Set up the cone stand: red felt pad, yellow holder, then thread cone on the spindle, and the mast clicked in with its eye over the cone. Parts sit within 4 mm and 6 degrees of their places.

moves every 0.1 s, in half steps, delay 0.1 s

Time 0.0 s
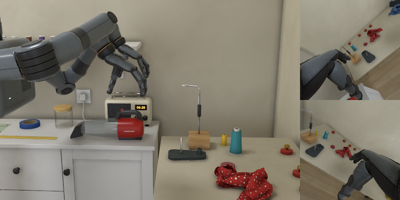C514 R477570570499600499599500485096t517487622i529606624m506607625r482607621e427531488 L479573661500600500401500515096t517513622i529394623m506393625r482393621e397587692

hold
B502500496
B507500485
B514500469
R504502494 L506502494 B521499453
B527499442
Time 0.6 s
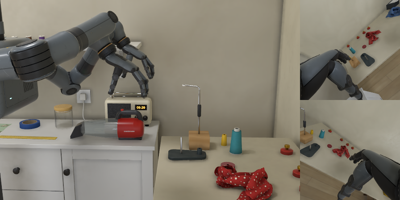C514 R481570559500600499597500477096t517487622i529606624m506607625r482607621e425531481 L490573650501600499403501523096t517513622i529394623m506393625r482393621e412587687

B531498435
R501502496 B534498430
L499498498 B535498427
B534498430
B531498434
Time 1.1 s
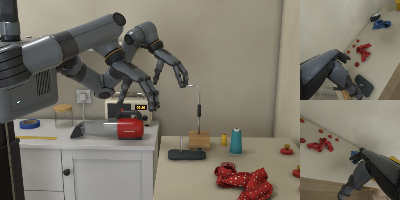C514 R488570521499600499588501453096t517487622i529606624m506607625r482607621e413531460 L521573605500600500412500548096t517513622i529394623m506393625r482393621e454587663

B527498442
L495498504 B523499453
B516499468
R498496507 L496498508 B510499482
hold
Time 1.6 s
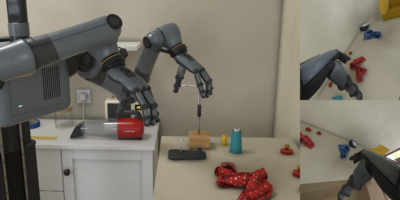C514 R487571496499600500579501439096t517487622i529606623m506607625r482607621e404531450 L533573575500600500421500561096t517513622i529394623m506393625r482393621e477587643

R498498507 L496498508
hold
hold
hold
hold
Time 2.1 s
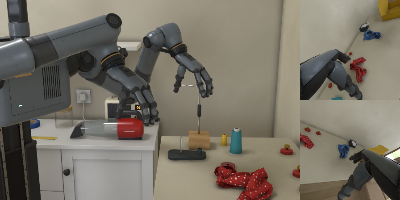C514 R487570498499600500579500439096t517487622i529606624m506607625r482607621e404531450 L532573576500600500421501561096t517513622i529394623m506393625r482393621e476587643

hold
L501500502
hold
hold
hold
Lr500505501
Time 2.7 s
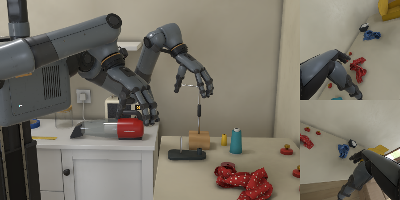C514 R487570497499600500579500439096t517487622i529606623m506607625r482607621e404531450 L532573576500600500421501561096t517513622i529394623m506393625r482393621e476587643

Lr502527499
Lr505559478
Lr504559453
Lr502535449
hold
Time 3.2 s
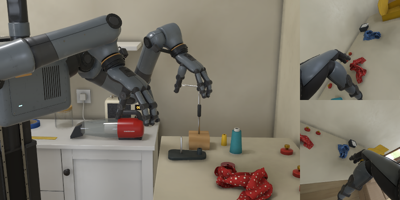C514 R487570497499600500579500439096t517487622i529606624m506607625r482607621e404531450 L533573576500600500421500561096t517513622i529394623m506393625r487457588e476587643

hold
Lr500500497
L503504503500498500500t500496501i500504501m500504500
L515516508500490500500t500490502i499509501m500510500r500500499e490488522
L530532515500482500500t500489501i499511501m500512500e483484533
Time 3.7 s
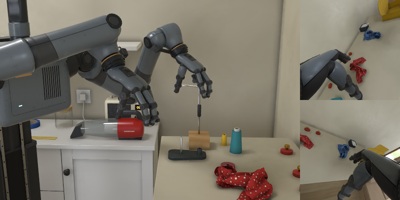C514 R487570497499600500579501439096t517487622i529606623m506607625r482607621e404531450 L533574577500600499420501560096t517511623i529397624m506395625r487460567e475586645

L543548524500474500500i500505500m500510500
L552562530500468500500t500495500i500505500m500505500
L556568530500464500500t500496500i500502500
L555570528502464499500t500488501i499507501m500505500r500500498
L555570528501464497500t500499500i500501500m500501500r500501500
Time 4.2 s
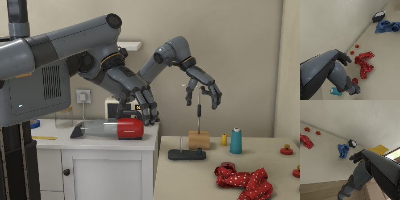C514 R487570497499600500579500439096t517487622i529606624m506607625r482607621e404531450 L546589584499600500407500536075t517499624i528407625m506407625r487460567e471587648

L553570529499464498500r500500501e492526482
L551572528499464498500r500500501e495528477
L550574524502464499500
L550574524502464499500
L548576524499464498500
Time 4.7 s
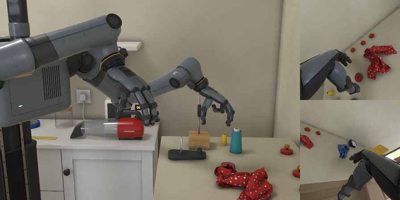C514 R487570497499600500579500439096t517487622i529606623m506607625r482607621e404531450 L561609591499600500400499502074t517498624i528408625m506408625r487460567e471593642

L543576522499464498500
L540580521501464497500
L537582517501464497500
L530582515500466500500
L523576512500468500500
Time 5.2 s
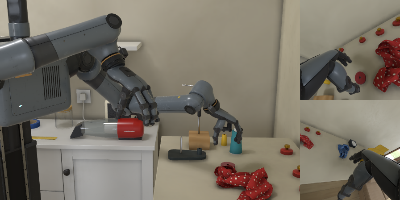C514 R487570497499600500579500439096t517487622i529606624m506607625r482607621e404531450 L572631597500600500405500469074t517498623i528408625m506408625r487460567e472598633

L514564506499474498500
L507546502501482497500
L503526501501488497500
L499512498
hold
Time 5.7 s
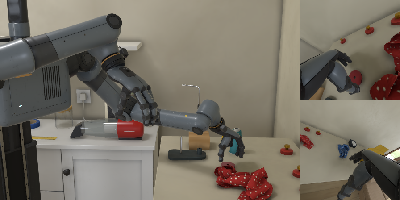C514 R487570497499600500579500439096t517487622i529606624m506607625r482607621e404531450 L575644599500600500412500452074t517498623i528408625m506408625r487460567e473601627

hold
hold
hold
L494516506t500495500i500504500m500504500
L489534510t500494500m500505500
L492538507i500505500m500505500
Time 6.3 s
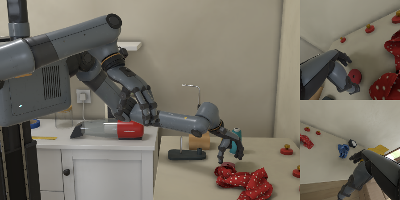C514 R487570497499600500579501439096t517487622i529606624m506607625r482607621e404531450 L574648599500600500412500452068t517495624i527411625m506411625r487460567e471602628

L497532503t500496500i500502500m500502500
L500518500t500486500i500507500m500506499r500500498
Lt500497500i500501500m500502500r500500499
Lt501500500m500500501r500500501
Lt501504500i500498500m500498501r500500501
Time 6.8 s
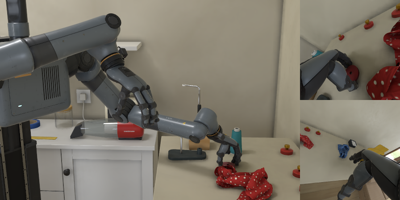C514 R487570497499600500579500439096t517487622i529606623m506607625r482607621e404531450 L573651599500600500412500452058t516489624i527415625m506415625r487460566e471602627

Lt500498500i500503500m500503500
L498504501t500495500i499509500m500508500
L498502501t500490500i499511500m500505500
Lt500495500i500505500m500505500
Lt501500500
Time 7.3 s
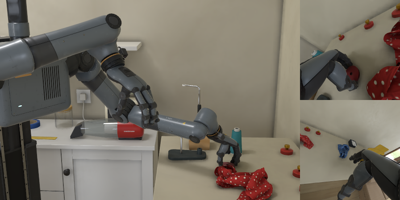C514 R487570497499600500579500439096t517487622i529606624m506607625r482607621e404531450 L573651599500600500412500452049t516487624i526422625m506421625r487460567e471602627

Lt501496500i500502500m500503500r500500499
Lt501490499i500505499m500504499r500500497
Lt501486499i500506499m500505499
Lr500500497
Lt501485498i499507499m500507498r500500497
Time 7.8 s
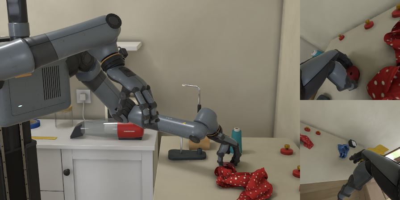C514 R487570497499600500579500439096t517487622i529606623m506607625r482607621e404531450 L573651600500600500412500452047t517486624i526423625m506423625r487460564e471602627

Li499508499r500500497
Lr500500497
Lr500500497
L500500500
L500484500500498500500m500506499r500499498e504492507
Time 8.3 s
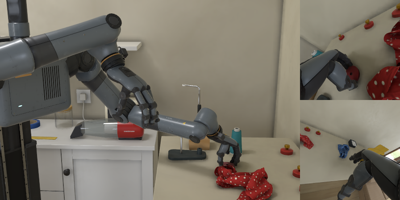C514 R487570497499600500579500439096t517487622i529606624m506607625r482607621e404531450 L573651600500600500412500452046t517486623i526423625m506423624r487460559e471602627

L499462503500496500500
L493434504500492500500
L482420510500490500500r500499499
L461422523500490500500
L442434536501490502500
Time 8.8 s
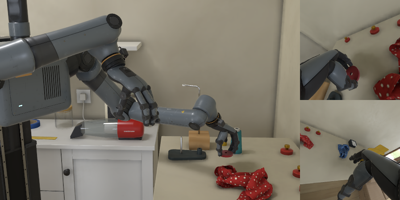C514 R487570497499600500579501439096t517487622i529606623m506607625r482607621e404531450 L569635602501600500416500446046t517486623i526423625m506423624r487458557e470601632

L430450544501490502500
L425460547501490502500
L419470549501490502500e440504542
L417478550501490502500e436502542
L415486550499488503500e428504536
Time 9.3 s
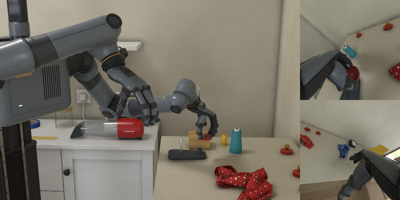C514 R487570497499600500579501439096t517487622i529606623m506607625r482607621e404531450 L551624614501600500421500439046t517486623i526423625m506423624r487458557e458602640

L417492550499488503500e424504531
L427502547501490502500
L439510539501492502500
L458516526
L479520513500496500500
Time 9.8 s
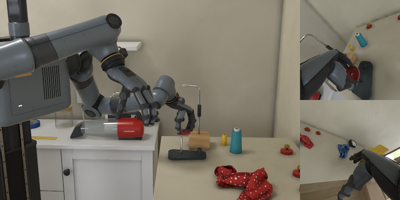C514 R487570497499600500579501439096t517487622i529606623m506607625r482607621e404531450 L531624627500600499427500432046t517486623i526423625m506423624r487458557e436603648

L493514504
L498506501501500502500
hold
hold
hold
L501506504
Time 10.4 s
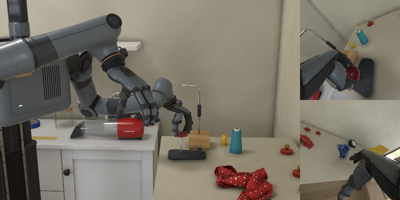C514 R487570497499600500579500439096t517487622i529606624m506607625r482607621e404531450 L530626627500600500428499431046t517486623i526423625m506423624r487458557e435603648

L504512505
L503516503
L501520502
L498526501
L500532500
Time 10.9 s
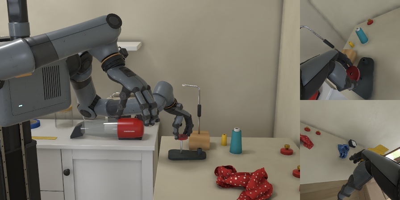C514 R487570497499600500579501439096t517487622i529606624m506607625r482607621e404531450 L530631628499600500428499431046t517486623i526423625m506423624r487458557e433603648

L500542500e490500501
L500550500e490500501
L500550500
L499548498
L500536500
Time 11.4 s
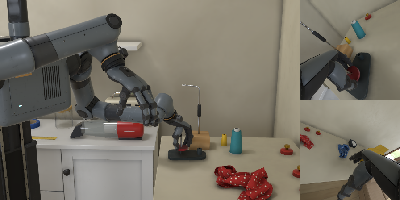C514 R487570497499600500579500439096t517487622i529606624m506607625r482607621e404531450 L530642628499600499428499431046t517486623i526423625m506423624r487458557e431604648

L498526501
L498512501
hold
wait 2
Lt500493500i500504500m500503500
L500500500t500499500i500499500m500501500
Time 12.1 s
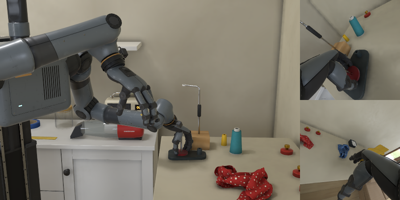C514 R487570497499600500579500439096t517487622i529606623m506607625r482607621e404531450 L530647628500600499428499431046t517486623i526423625m506423624r487458557e430604647

Lt500501500m500499500
L500496500t500501500i500498500m500498500
L500478500502498499500t500502500i500498500m500497500
L502456499502494499500t500502500i500497500m500497500
L509434489500492500500t500505500i501494500m500494500r500501503e529500499
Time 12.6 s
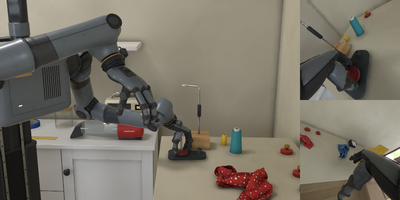C514 R487570497499600500579501439096t517487622i529606623m506607625r482607621e404531450 L530644628500600500429500430052t516489624i526421625m506420625r487458557e431604646

L520426477500490500500t501503500r500501505e550502492
L545430469500488500500r500501505e579506477
L571444465500488500500r500501506e600504464
L587458478500488500500e602496463
L594466499500488500500r500500503e596484467
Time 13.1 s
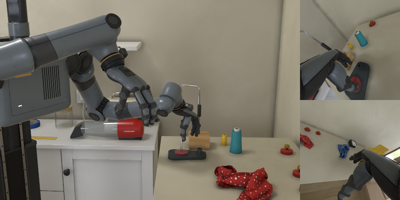C514 R487570497499600500579500439096t517487622i529606624m506607625r482607621e404531450 L542627621500600500436500423060t517492624i527415625m506415625r487460564e452605640

L595472522500488500500r500500502e586476474
L592480538500490500500e576470482
L587490550499490498500e565468485
L584498559499488498500e557466488
L577506568501488497500e550466492
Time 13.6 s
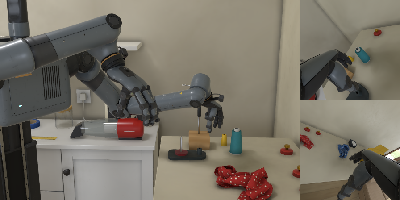C514 R487570497499600500579500439096t517487622i529606624m506607625r482607621e404531450 L567622629499600499445499417061t517492624i527415625m506415625r487460567e473597634

L568516575501490497500
L554526583501490497500
L538536586501488497500
L520544580499488498500
L504546566501492497500
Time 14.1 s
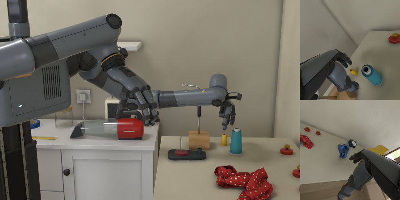C514 R487570497499600500579500439096t517487622i529606624m506607625r482607621e404531450 L583628650499600500454499411061t517492624i527415625m506415625r487460567e482589633

L495538548501494497500
L489528531
L492516513502498499500
L497504503
hold
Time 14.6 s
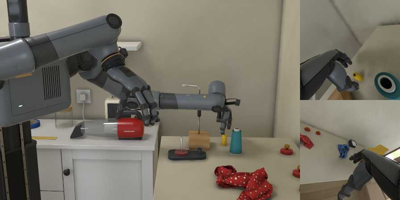C514 R487570497499600500579500439096t517487622i529606623m506607625r482607621e404531450 L582636659500600500458500409061t517492624i527415625m506415625r487460567e481590634

hold
hold
L500522500t500497500i500503500m500503500
L499544498t500491500i499508500m500509500
L499548498t500488500i499512500m500512500
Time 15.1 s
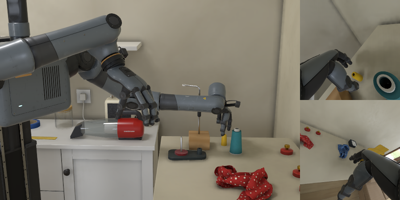C514 R487570497499600500579500439096t517487622i529606624m506607625r482607621e404531450 L582641659500600500458500409054t517489624i527418625m506418625r487460567e481590633

L502536499t500489500i499512500m500512500
L500520500t500491500i500505500m500505500
L498506501t500498500i500504500m500504500
Lt500497500
Lt500499499m500503499
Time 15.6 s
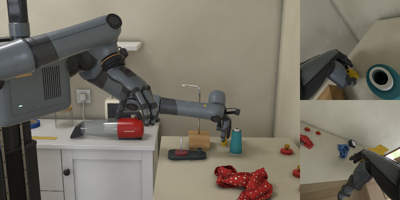C514 R487570497499600500579500439096t517487622i529606623m506607625r482607621e404531450 L582646659500600500458500409031t517478624i526430625m506430625r487460567e481591631

Lt500499500i500502500m500502500
Lt500496500i500505500m500505500
Li500505500
Lt500496500i499505500m500505500
Lt500496500i499505500m500505500
Lt500496500i499505500m500505500
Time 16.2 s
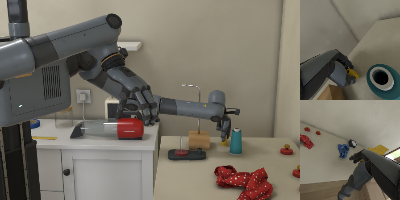C514 R487570497499600500579500439096t517487622i529606623m506607625r482607621e404531450 L582646659500600500458500409019t517473624i525437625m506437625r487460567e481591631

Lt500496500i499506500m500505500
Lt500498499i500502499m500501499
Lt500492498i500503498m500502498r500500498
Lt501487496i500505497m500504497r500500497
Lt501487496i500506498
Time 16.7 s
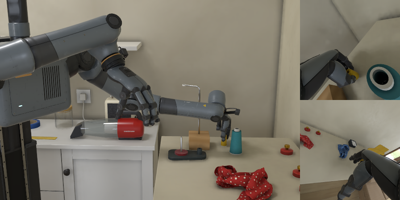C514 R487570497499600500579501439096t517487622i529606623m506607625r482607621e404531450 L582646659500600500458500409015t517471623i525439624m506440624r487460565e481591631

Li499507498m500505498r500500497
Lr500500497
Lt501489497r500500497
Lr500500497
L500496500
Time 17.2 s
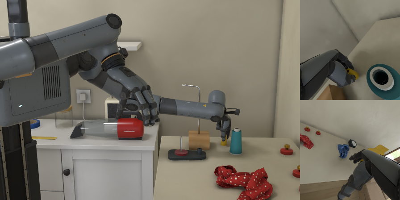C514 R487570497499600500579500439096t517487622i529606624m506607625r482607621e404531450 L582646659500600500458500409014t517470623i525439624m506440624r487460561e481591631

L500478500500508500500r500499497
L503454497500516500500
L512432477500524500500e493488525
L520418458498530501500r500499499
L525412446498534501500
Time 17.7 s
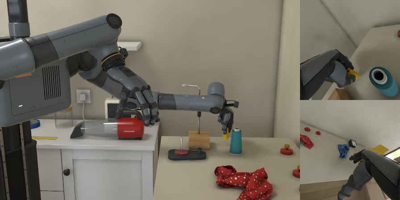C514 R487570498499600500579500439096t517487622i529606623m506607625r482607621e404531450 L584634656500600500446500416014t517470623i525439624m506440624r487459558e480590635

L526414439500536500500
L523414434500536500500r500499499
L515416434500534500500
L508416434498534501500
L501418430498534501500e512480505
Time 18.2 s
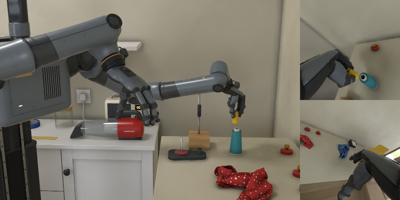C514 R487570497499600500579501439096t517487622i529606624m506607625r482607621e404531450 L589611638500600501421500438014t517470623i525439624m506440624r486457557e483585636

L490418430500536500500
L479424427500536500500
L464428428498534501500
L450438430498534501500
L432458438498536501500
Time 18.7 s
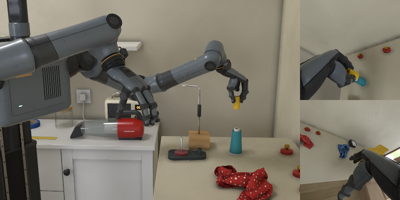C514 R487570497499600500579501439096t517487622i529606623m506607625r482607621e404531450 L582588617501600500404501471014t517470623i525439624m506440624r486457556e484582638

L414478448499536503500
L402500464499536503500
L400522482498534501500e427542534
L401542500499534503500
L406556516499534503500
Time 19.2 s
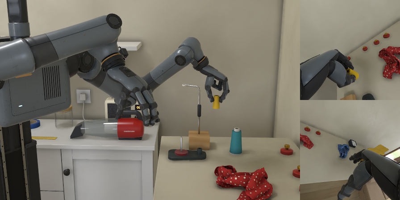C514 R487570497499600500579501439096t517487622i529606623m506607625r482607621e404531450 L559588608501600500400501501014t517470623i525439624m506440624r486457556e472590644

L414568528499536503500
L424574537499536503500
L433576545499534503500
L440578549498534501500
L451572550498532501500
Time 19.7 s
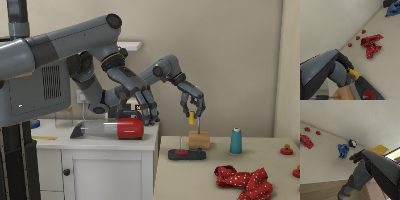C514 R487570497499600500579501439096t517487622i529606624m506607625r482607621e404531450 L536609619501600500407501537014t517470623i525439624m506440624r486457556e438600651

L460564546501528502500
L473548534500520500500
L484532522500512500500
L493516511501506502500
hold
